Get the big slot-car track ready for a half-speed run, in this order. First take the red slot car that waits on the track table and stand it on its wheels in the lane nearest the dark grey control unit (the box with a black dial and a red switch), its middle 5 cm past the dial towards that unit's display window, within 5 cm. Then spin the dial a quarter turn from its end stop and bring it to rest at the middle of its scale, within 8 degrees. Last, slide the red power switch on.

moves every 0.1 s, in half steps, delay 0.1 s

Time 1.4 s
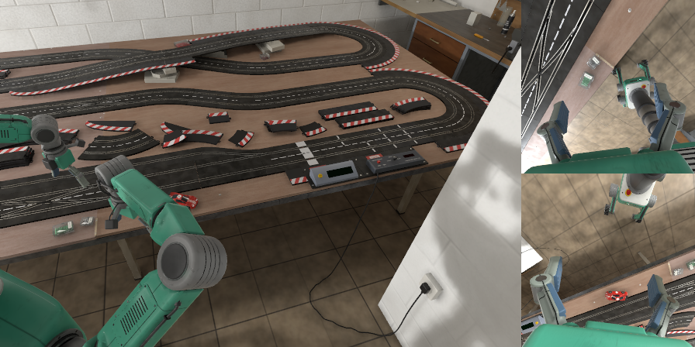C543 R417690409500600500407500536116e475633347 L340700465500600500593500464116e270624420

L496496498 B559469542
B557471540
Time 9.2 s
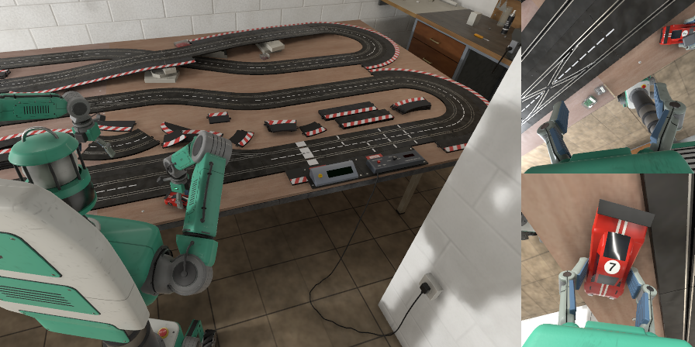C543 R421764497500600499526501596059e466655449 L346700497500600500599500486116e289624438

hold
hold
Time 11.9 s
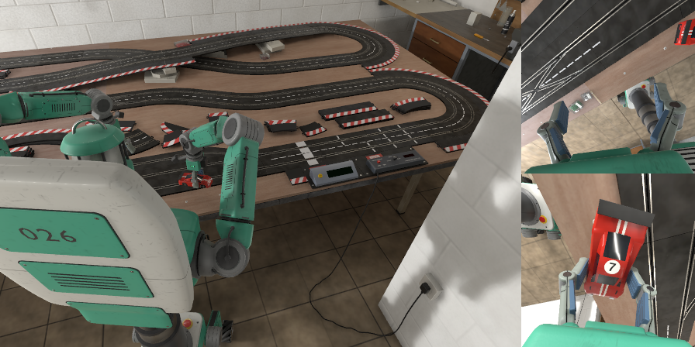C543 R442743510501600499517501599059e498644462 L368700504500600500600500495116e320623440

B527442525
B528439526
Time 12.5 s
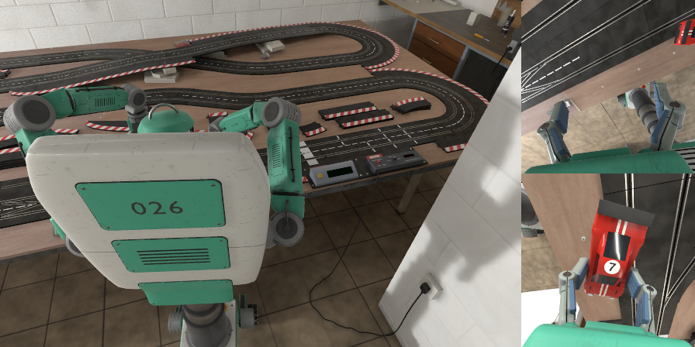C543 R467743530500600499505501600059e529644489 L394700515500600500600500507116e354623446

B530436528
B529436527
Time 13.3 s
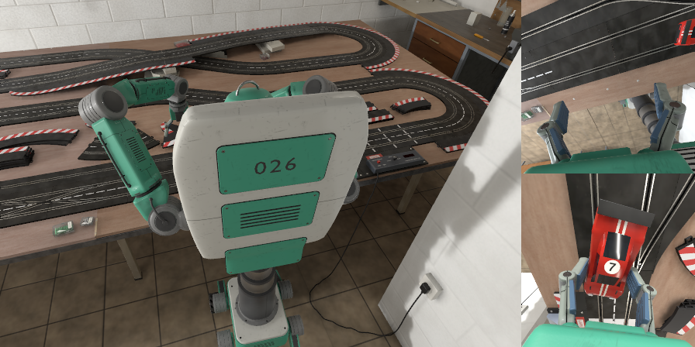C543 R496743561500600499490501599059e562644529 L427700535500600500597500523116e397624459

B518461517
B516466515
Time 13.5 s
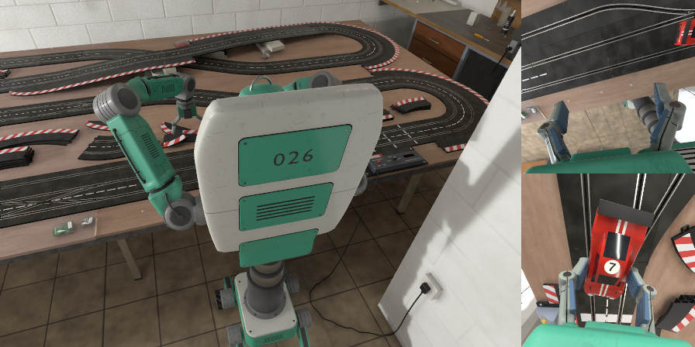C543 R501743567500600499487501599059e567644537 L433700539500600500597500525116e404624462

B513471512
B510477510
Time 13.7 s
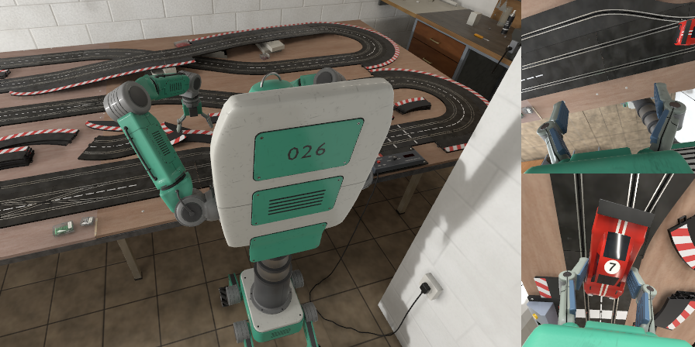C543 R505743572500600499485501599059e571644542 L437700542500600500596500527116e409624465

B507483507
B504489504
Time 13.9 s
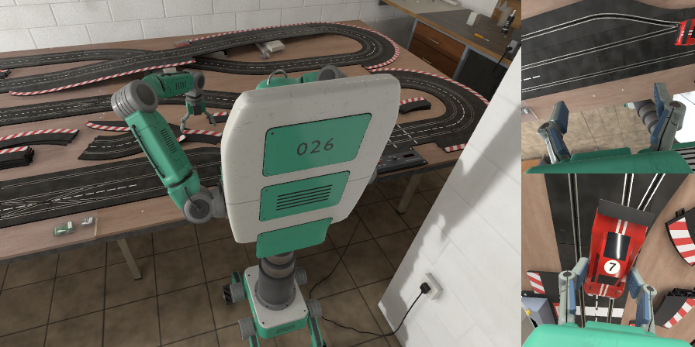C543 R507743575500600499483501599059e573644546 L439700544500600500596500529116e412624466

hold
hold
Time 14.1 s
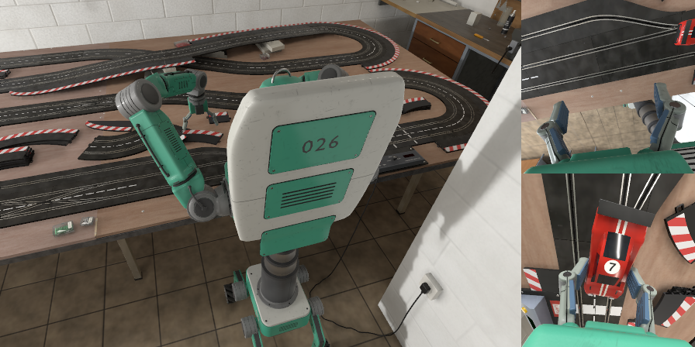C543 R508743576500600499483501599059e574644546 L440700545500600500596500529116e413624466

hold
R508496499500510500500
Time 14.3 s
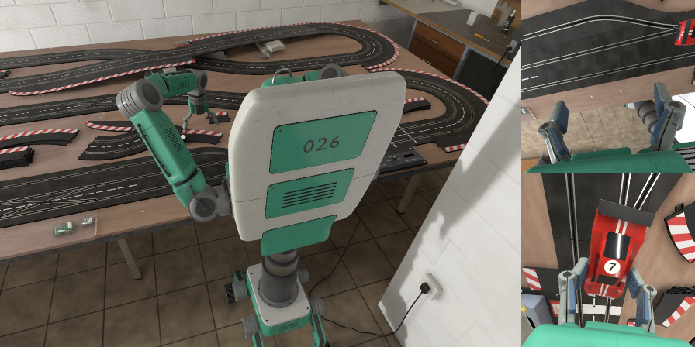C543 R507743576500600499483501599059e574644546 L440700545500600500596500529116e413624466

R523496502500522500500
R539496505500530503500
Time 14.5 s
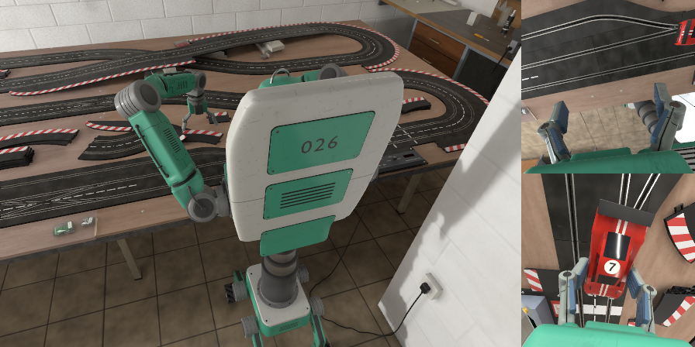C543 R508743576501600499488501599059e575643546 L439700544500600500596500529116e413624466

R551496506500534503500
R564496508500536500500
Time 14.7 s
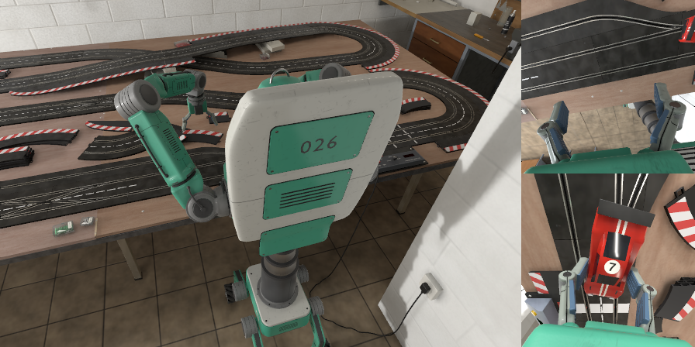C543 R513743577500600500500500600059e579641545 L439700544500600500596500529116e413624466

R571496509500536500500
R573496510500536500500e537482491
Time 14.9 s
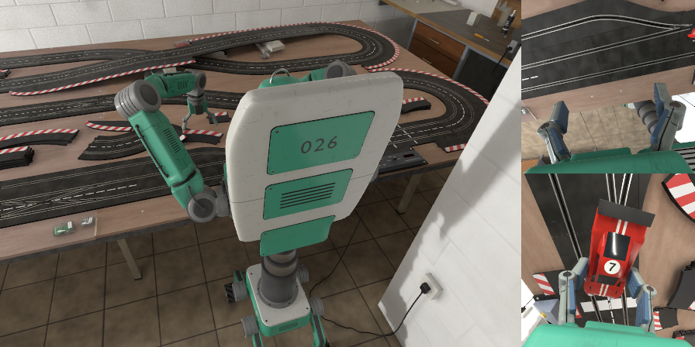C543 R520743578500600500514500599059e584639545 L440700545500600500596500529116e413624466

R573496510500536500500e534482488
R573496510500536500500e536484489
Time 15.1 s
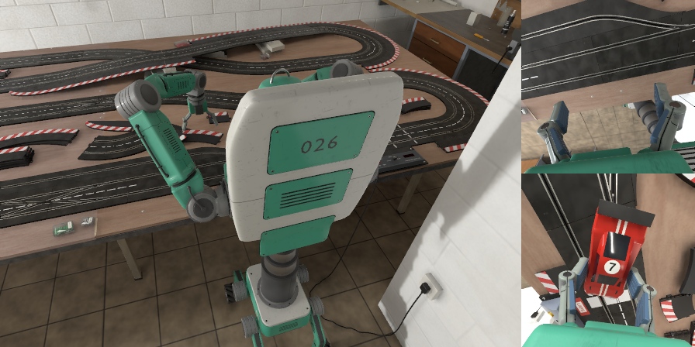C543 R528743579499600500528501596059e588637543 L440700545500600500596500529116e413624466

R574498508500536500500
R573496510502536501500
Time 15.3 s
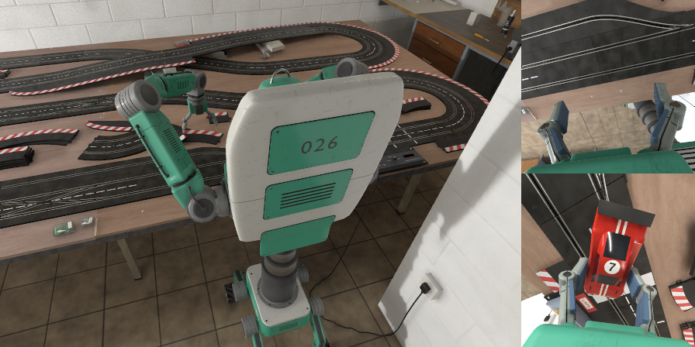C543 R536743580499600500541501591059e592635541 L440700545500600500596500529116e413624466

R573496510503536500500
R571496509501536498500
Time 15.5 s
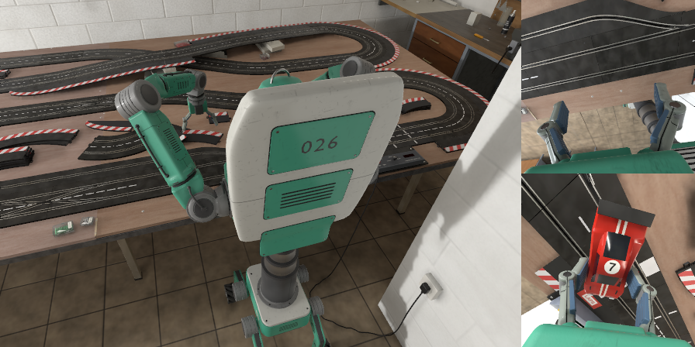C543 R544743581498600501554501584059e597633540 L440700545500600500596500529116e413624466

R571496509500536500500
R571496509500536500500e528492489
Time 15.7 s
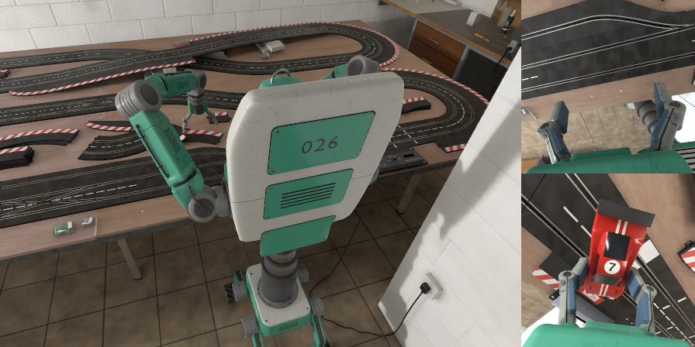C543 R552743582499600501565500576059e601632538 L440700545500600500596500529116e413624466

R573496510500536500500e536496492
R571496509501536498500e548504496
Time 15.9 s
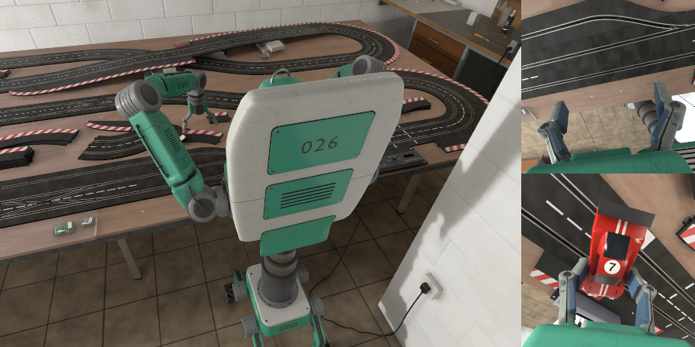C543 R560743584499600501575500566059e606631537 L440700545500600500596500529116e413624466

R573496510503538500500e543502493
R573498510503536500500
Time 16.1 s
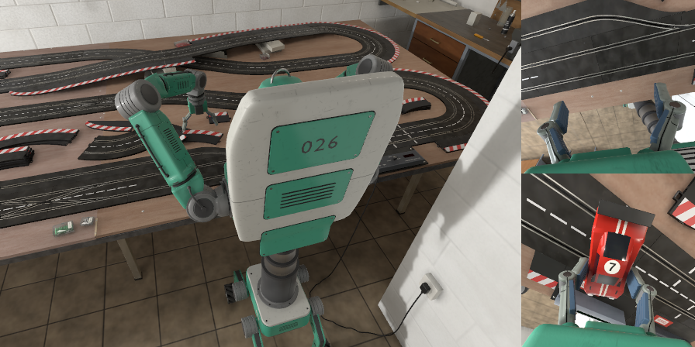C543 R568743585499600501583500555059e611631536 L440700545500600500596500529116e413624466

R570496510500536500500
R570496507500536500500
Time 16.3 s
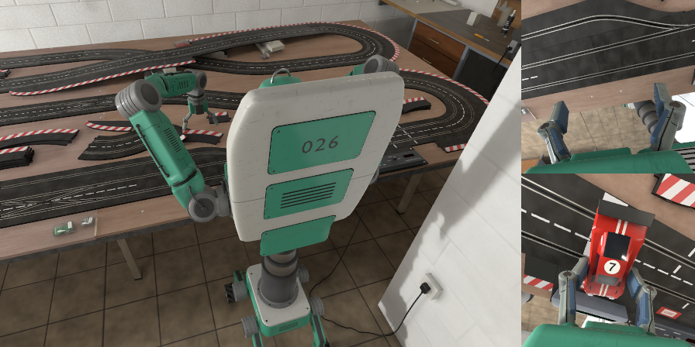C543 R576743586499600502590500543059e615631534 L440700545500600500596500529116e413624466

R571494509501536498500
R571496509501536498500
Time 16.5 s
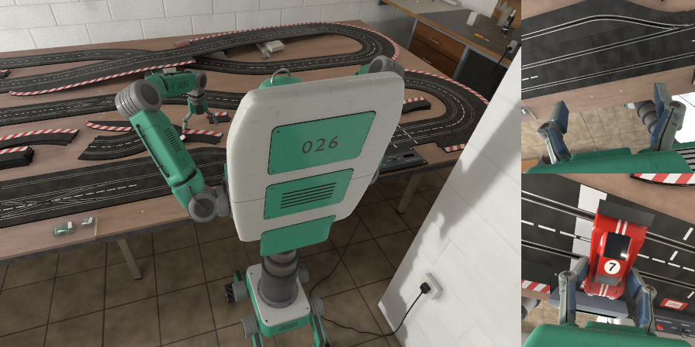C543 R584743587499600502595500530059e619630532 L440700545500600500596500529116e413624467

R570496510501536498500
R570496510501538498500e536508492
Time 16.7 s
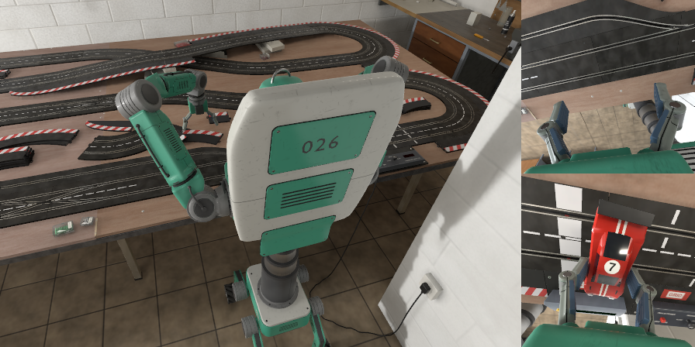C543 R591743589499600503599500516059e622631531 L440700545500600500596500529116e413624467

R570496507501538498500
R570496507501536498500
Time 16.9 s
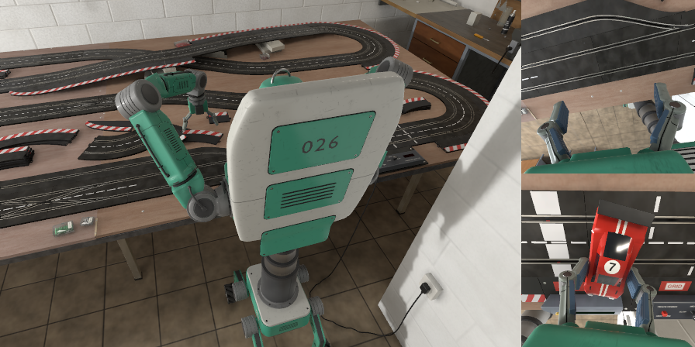C543 R599743590500600503600500501059e626631530 L440700545500600500596500529116e413624467

R570494507501536498500
R571496509501536498500
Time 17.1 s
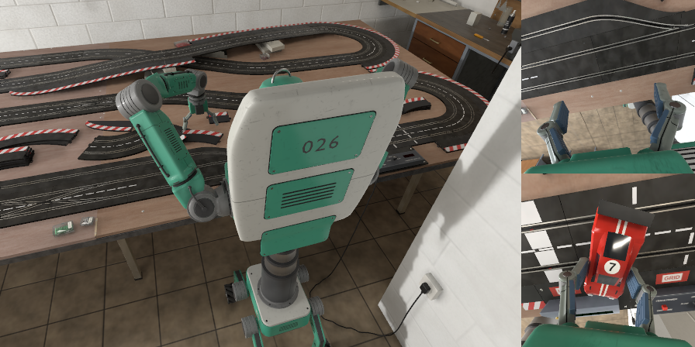C543 R607743591501600503599500487059e629632529 L440700545500600500596500529116e413624467

R570496510501536498500
R568494509501536498500
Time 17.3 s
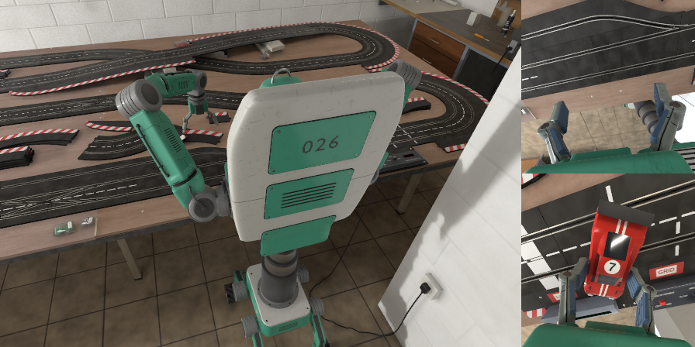C543 R615743592501600503596500474059e632633528 L440700545500600500596500529116e413624467

R570494507501536498500
R570496507501536498500e526516499
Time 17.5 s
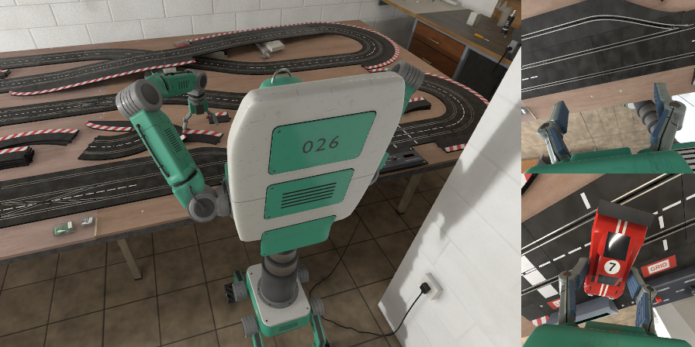C543 R623743594502600503592500460059e634633527 L440700545500600500596500529116e413624467

R568498509501536498500e529520502
R570502510501536498500e521520506
